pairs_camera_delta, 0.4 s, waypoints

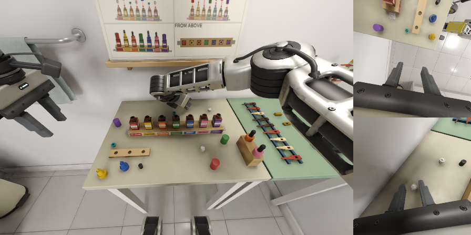R 43 -71 560, 47 13 87, 74 48 -47, 30. L -312 17 296, 0 71 71, 5 70 -71, 43. Base. Head 0 45. Camera 393, 0 -71 -71

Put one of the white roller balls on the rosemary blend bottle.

R: position x=+7 y=+11 z=+20 | L: position x=+0 y=+0 z=+0 | base forward=+0 left=+0 turn_left=+0.0
